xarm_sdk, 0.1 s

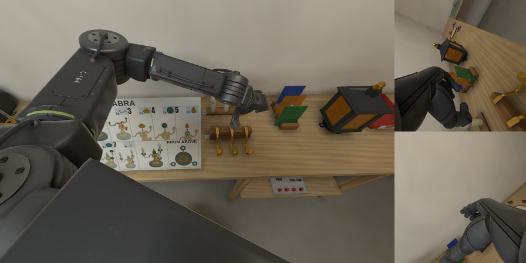R 482 -298 1416, 40 75 -52, 89 -45 3, 81, tips 13 -10 103, 18 89 104, 3 90 105, -11 90 102, -24 88 86. L 530 25 1021, 35 15 -93, -51 86 -6, 13, tips 14 -21 91, 14 -58 91, 5 -36 62, -8 -34 55, -18 -33 50. Base. Head 26 57. Camera 116 29 1476, 49 24 -84, 43 -90 0
right.set_servo_cartesian([482.2, -297.5, 1415.7, 177.2, -58.5, 65.3])
right.set_gripper_position(850)
right.move_thumb(12.5, -10.3, 103.3)
right.move_index(17.8, 89.0, 104.3)
right.move_middle(3.3, 89.6, 105.3)
right.move_ring(-10.6, 89.9, 102.2)
right.move_little(-23.6, 87.9, 85.8)
left.set_servo_cartesian([530.1, 24.6, 1020.9, -176.6, 22.0, -148.1])
left.set_gripper_position(137)
left.move_thumb(14.1, -21.2, 90.9)
left.move_index(14.2, -57.6, 91.1)
left.move_middle(5.0, -36.0, 62.0)
left.move_ring(-8.2, -33.6, 55.3)
left.move_little(-18.2, -33.2, 49.7)
base.move(0.0, 0.0, 0.0)
head.move(25.7, 57.2)

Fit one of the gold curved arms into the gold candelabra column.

right.set_servo_cartesian([482.6, -297.5, 1415.5, 177.1, -58.6, 65.5])
left.set_servo_cartesian([532.5, 13.1, 960.1, -175.9, 23.7, -151.3])
left.set_gripper_position(140)
left.move_thumb(14.8, -20.9, 90.2)
left.move_index(13.6, -57.5, 91.0)
left.move_middle(4.9, -36.1, 62.0)
left.move_ring(-8.3, -33.7, 55.2)
left.move_little(-18.1, -33.2, 49.6)
base.move(0.2, 0.0, 0.0)
